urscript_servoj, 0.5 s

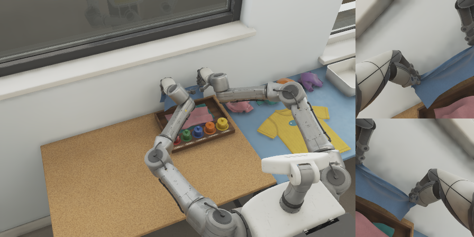R joints 102 35 -109 70 46 -41 93, 915 -74 174, 40 0 -92, 92 0 40, 0, tips 17 43 135, 25 53 135, 8 52 136, -11 51 131. L joints 76 30 -57 68 27 -60 59, 916 109 173, 40 0 -92, -92 -1 -40, 0, tips 17 -40 136, 25 -51 135, 5 -51 135, -12 -51 131. Torso joints 561. Base. Camera -303 525 1338, 64 -24 -73, -37 -93 -2
servoj([1.7731, 0.6073, -1.9077, 1.2245, 0.8034, -0.7133, 1.6220]) # right
rq_move(255) # right
set_thumb([0.017, 0.043, 0.135]) # right
set_index([0.025, 0.053, 0.135]) # right
set_middle([0.008, 0.052, 0.136]) # right
set_ring([-0.011, 0.051, 0.131]) # right
servoj([1.3216, 0.5310, -0.9865, 1.1846, 0.4685, -1.0532, 1.0351]) # left
rq_move(255) # left
set_thumb([0.017, -0.040, 0.136]) # left
set_index([0.025, -0.051, 0.135]) # left
set_middle([0.005, -0.051, 0.135]) # left
set_ring([-0.012, -0.051, 0.131]) # left
set_torso([0.561])
set_base([0.000, 0.000, 0.0000])

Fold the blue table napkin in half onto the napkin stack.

servoj([1.7549, 0.6040, -1.8996, 1.2107, 0.7460, -0.7073, 1.6557]) # right
set_thumb([0.023, 0.086, 0.110]) # right
set_index([0.019, 0.030, 0.124]) # right
set_middle([0.006, 0.039, 0.127]) # right
servoj([1.3147, 0.5253, -0.9882, 1.1727, 0.4396, -1.0295, 1.0493]) # left
set_thumb([0.024, -0.089, 0.110]) # left
set_index([0.018, -0.029, 0.123]) # left
set_middle([0.005, -0.039, 0.128]) # left
set_base([0.000, 0.000, -0.0001])
